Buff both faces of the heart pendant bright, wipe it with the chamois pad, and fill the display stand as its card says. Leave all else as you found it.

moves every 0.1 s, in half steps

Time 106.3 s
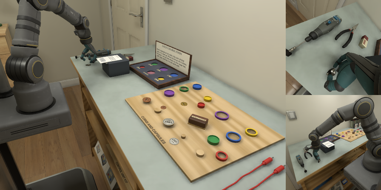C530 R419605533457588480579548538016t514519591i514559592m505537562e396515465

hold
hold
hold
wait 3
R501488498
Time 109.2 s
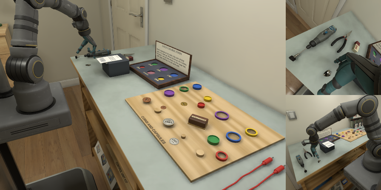C530 R419594537462591482582542540060t513489603i513587604m505537562e395513461

R504472584518498462500
R505480600519498460500
R505486608521498461500
R505492605521498461500
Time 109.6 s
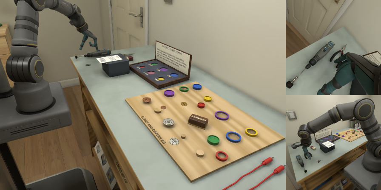C530 R420591552483598491588520544060t513489603i513587604m505537562e392516468

R505498596522498460500
R502504576520498459500e456534544
R502508556519498460500
R501506532515498472500
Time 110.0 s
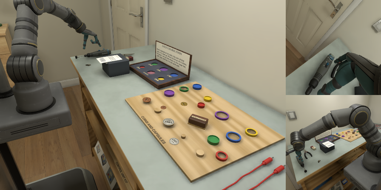C530 R421592565504600501589495546060t513489603i513587604m505537562e386522475

hold
hold
hold
hold
hold
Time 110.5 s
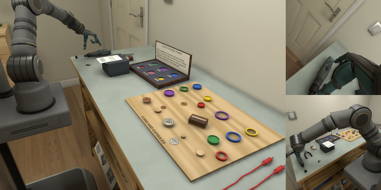C530 R422592566509600504588490546060t513489603i513587604m505537562e384523476

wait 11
R500518500500498500500
R499536502501496498500
R499544502
R500536500
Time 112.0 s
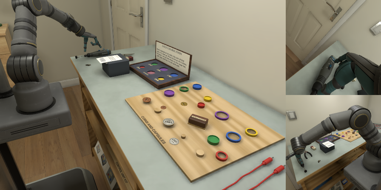C530 R421596567509599505588490547060t513489603i513587604m505537562e383524477

R501522498
R501512498
R501506498
hold
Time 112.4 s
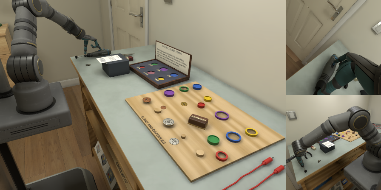C530 R421599567510599505588489547060t513489603i513587604m505537562e383524478

hold
Rt500507502i500497501
Ri500498501
Rt500510503i500494502m500500498
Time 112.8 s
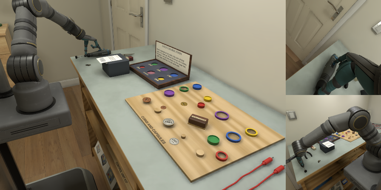C530 R421600567510599505587489547056t513493604i513586605m505537562e382524478

Rt500508502i500493502m500500497
hold
Rt500507501m500500497
hold
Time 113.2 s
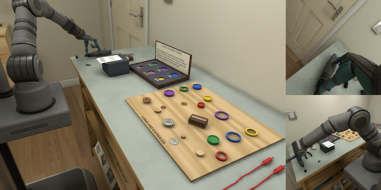C530 R421599567509599505587489547049t513498606i513582606m505537559e382524478

Rm500500497
Ri500496501
Rm500500497
hold
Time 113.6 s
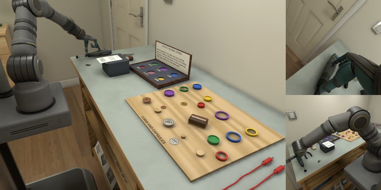C530 R421599567510599505587489547048t513498605i513582606m505537556e382524478

Rt500504500m500501498
Rt500503500i500498500m500501500
R503498499t500501500i500499500m500500501
R503496499t500499501i500501500
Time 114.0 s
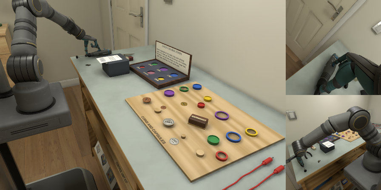C530 R421599567510599505587489547049t513498605i513581606m505538555e382524478

Rt500498500i500502499
R501496498t500498500i500504499
R501494498i500504499
R501490498t500498500
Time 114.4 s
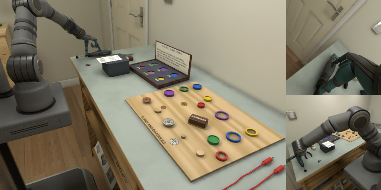C530 R421599567509599505588489547052t513495605i513583606m505537555e383524478

R501482498t500496499i500504499m500499503
R501472498t500496499i500503499m500500505
R503460499t500496499i500503499m500500505
R503458499m500500504
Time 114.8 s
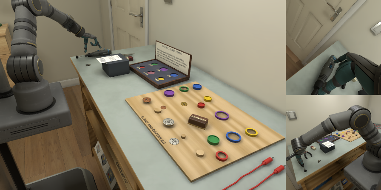C530 R421595567509599505588489547058t513491604i513587604m505537560e383523477

R503468499
hold
Rt500499500
hold
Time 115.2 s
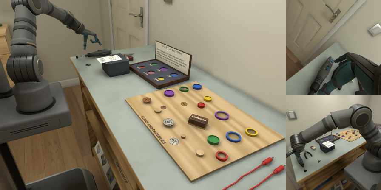C530 R421591567509599505588489547060t513490603i513588604m505536562e383522476

hold
hold
hold
hold
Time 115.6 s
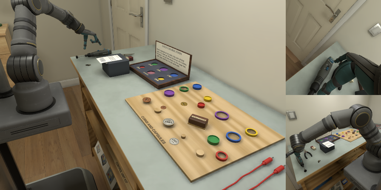C530 R421591567509599505588489547060t513489603i513588604m505536562e383522476

Rm500500501
Ri501501500m499501508
Ri503501500m499507525
Ri504501500m498529539
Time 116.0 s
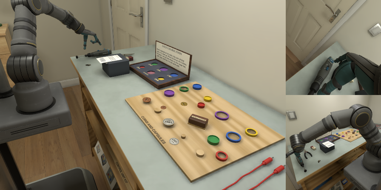C530 R421592567509599505587489547060t513489603i514589604m504537572e383522476

Ri504500500m499546534
Ri502500500m499542518
Rm499527504
Rm500514500
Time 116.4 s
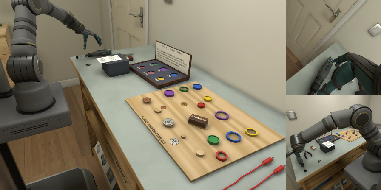C530 R421592567509599505587489547080t513489603i517587605m503583606e383522476

hold
hold
hold
R503492499499486502500t500504501i500497500m500496499
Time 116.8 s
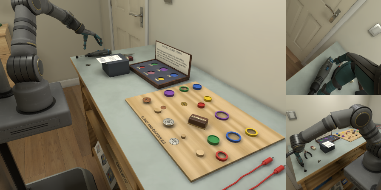C530 R421592567509599505587489547080t513489603i517587605m504589606e383522476

R504486500497470501500t500509501i500491500m500491499
R508486502497458501500t500513501i500490500m500489500
R511488501497452501500t500513500i501493499m500487500
R510494503496450503500t500512500i501492499m500487500
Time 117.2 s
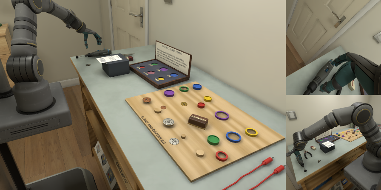C530 R422590567508600505577491563062t513502605i517576606m504578605e386520473

R511496501496448503500t500501500i501500500m500499500
R512498504496448503500t500506500i500494500m500498500
R514500503497448501500t500503500i500497500m500498500
R513502505497448501500t500505500i500496500m500495500
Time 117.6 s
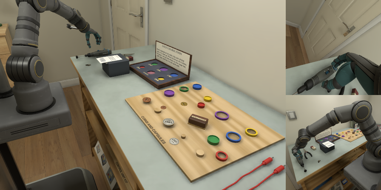C530 R423590568506600504557493582050t513508605i518570605m504572605e393518470

R513504505497448501500t500503500i500497500m500495500
R513506505496448503500t500503500m500499500
R513506505496448503500t500501500m500498500
R514506503496448503500t500502500i500498500
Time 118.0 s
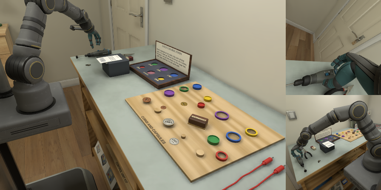C530 R425591569504600504535495594044t513511605i518568605m504569605e402518469

R514506503497448501500t500506500i500495500m500497500
R514508503497448501500t499500500i500499500m500499500
R513508505497448501500t500499500i500501500
R512508504496448503500t500497500
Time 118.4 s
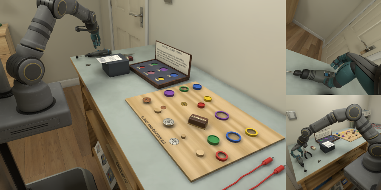C530 R427592569503600502504497600040t513513605i518566605m504567605e413522469

R510508503496448503500
R509508500496448503500
R509508500496448503500
R506508501497448501500
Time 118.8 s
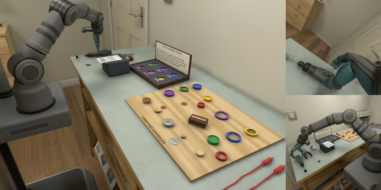C530 R428593570501600501479499598042t513512605i518567605m504567605e422529470

R504508500497450501500
R503506499499464502500
hold
hold
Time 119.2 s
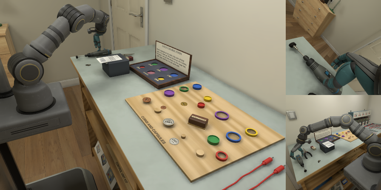C530 R429595570500600500455500589042t513512605i518567605m504567605e426535473

R501498498
hold
hold
hold
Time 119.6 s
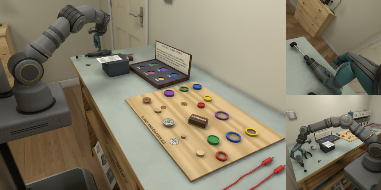C530 R429595570500600500454500589042t513512605i518567605m504567605e426536473

hold
hold
R503522499t500501500i500499500m500499500
R503542499
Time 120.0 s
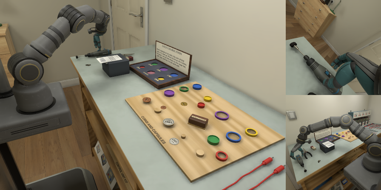C530 R429595570500600500454500589042t513512605i518567605m504567605e426536473

R503554499
R503548499
R501534498
R501522498
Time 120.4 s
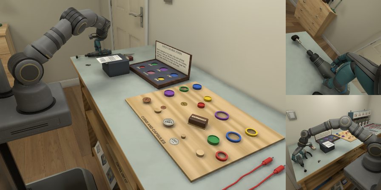C530 R429603570500600500454500589041t513512605i518566605m504566605e428538474

hold
hold
hold
Rt500503500i500497500m500497500
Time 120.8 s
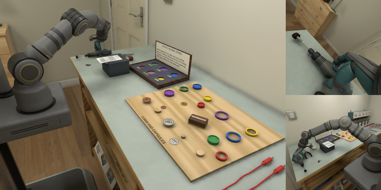C530 R429605570500600500454500589041t513512605i518566605m504566605e428539474

Rt500505500i500495500m500495500
Ri500495500m500495500
Rt500505500i500494500m500495500
Rt500501500i500499500m499500500
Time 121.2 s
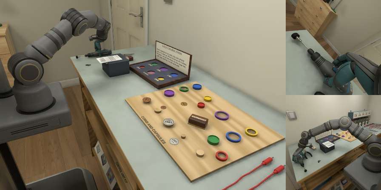C530 R429605570500600500454500589033t513516605i518561606m504562605e428539474

Rt501513497i499492498m500497499
Rt502526492i499485495m500493497
Rt503533487i499479493m501489496
Rt503531488
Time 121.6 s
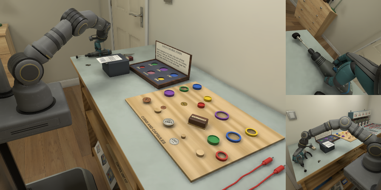C530 R429605570500600500454500589029t513519604i517560605m503561605e428539474

Rt503532488i500478493m500488496
hold
Rt503531488
R501498498t503529489i498480494m500489497
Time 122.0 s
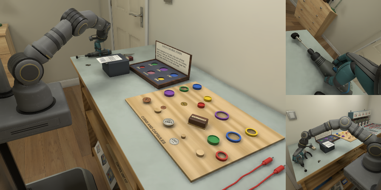C530 R429605570500600500454500589029t513519604i519560605m503561605e428539474

Rt502527491i498482495m500490497
Rt502525492i499483495
Rt502523493i500483496m501491498
Ri500484496
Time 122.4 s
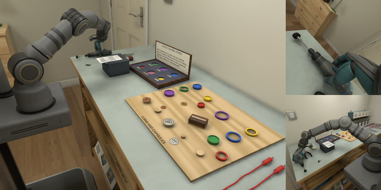C530 R429605570500600500454500589029t513519604i518561605m503561605e428539474

Rt501521494i499485496m501492498
Rt501520494
R501496498i499486496
R501484498t502522494i500485496
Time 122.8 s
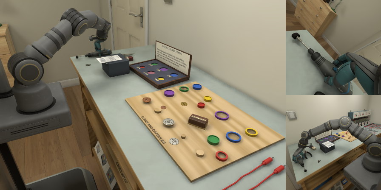C530 R429605570500600500454500589030t513518604i517560605m504561605e428539474

R504464497501500498500t502525492i500483495m500491497
R515428494501504494500t502527491i500482494m500490496
R530400487500510487500
R554388477502520476500i499482495m500490497
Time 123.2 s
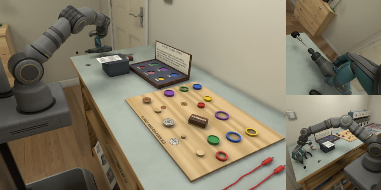C530 R430599570501600500455501589029t513518604i518560605m504561605e426535472

R572396468502526467500t503528491
R592408461505530462500
R608422456503532461500
R620436451503530461500t503526492i499483495
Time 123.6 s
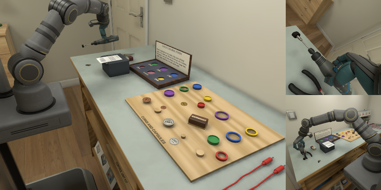C530 R444582565521598500470507595029t513518604i518560605m504561605e421526466

R628446449503530461500t502525492m500491497
R631456448502530462500i500484495
R633462447504530463500t502524492
R633468447504530463500
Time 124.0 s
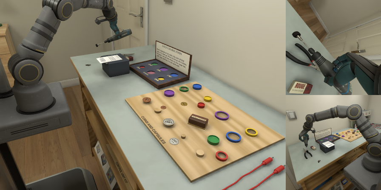C530 R463575558538592497486509599029t513518604i518560605m503561605e419522462

R633476447503530461500
R630482450504530459500
R621488454504532459500t502525492
R609494459504532459500
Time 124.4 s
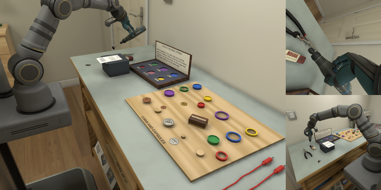C530 R487571549558581490507508599029t513518604i518560605m504561605e418521462

R590500465502532458500
R566504474502532458500
R544506485503530461500
R522502494504520472500
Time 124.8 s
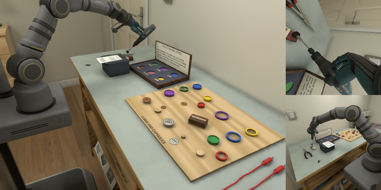C530 R500571544571567479526503597029t513518604i518560605m504561605e414522467

hold
hold
R501500498
hold
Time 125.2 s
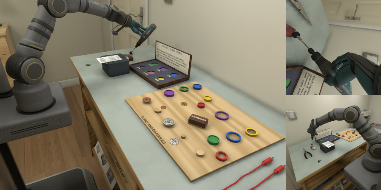C530 R501571543575562476530500595029t513518604i518560605m504561605e412522469

hold
hold
hold
hold
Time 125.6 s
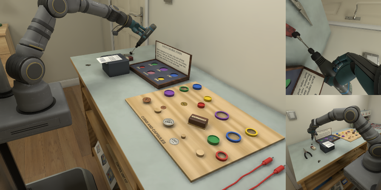C530 R501571543575562476530500595029t513518604i518560605m504561605e412522469

hold
R490504501499500497500
R480512503
R479516505
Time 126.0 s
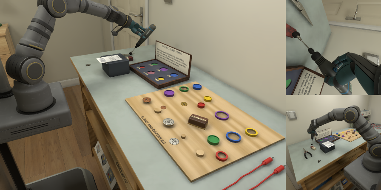C530 R500572544575562476530500595029t513518604i518560605m504561605e411522470

R487514502
R496512500
R498510499498500499500
R498506499498500495500
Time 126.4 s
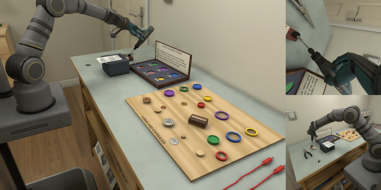C530 R498574544575561476530500595029t513518604i518560605m504561605e409522471

R499504497497500489500
R501500498496500486500
R501500498496500486500
R502498501497500489500
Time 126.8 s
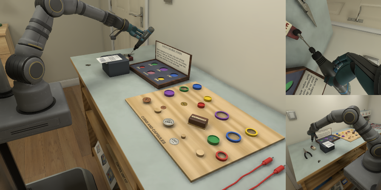C530 R498575544579556475530500595029t513518604i518560605m504561605e407523473

Rt501526491i499483495m500490496
R502498501
R504498500
hold
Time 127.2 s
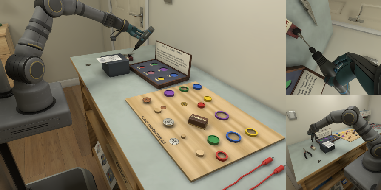C530 R498575545580554474530500595029t513518604i518560605m504561605e406523474

hold
R501498498
R499498497
R497498496t502527491
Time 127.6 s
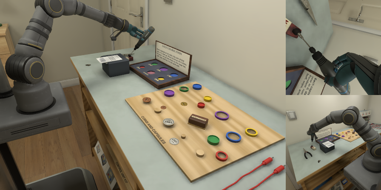C530 R499575545580554474530501595029t512518604i518560605m504561605e406524474

R496498495
R496498495
R496498495
hold
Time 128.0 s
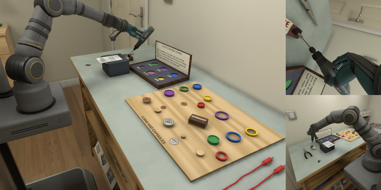C530 R498575544581553474530500595029t512518604i518560605m504561605e406523474

R497498496
hold
hold
hold
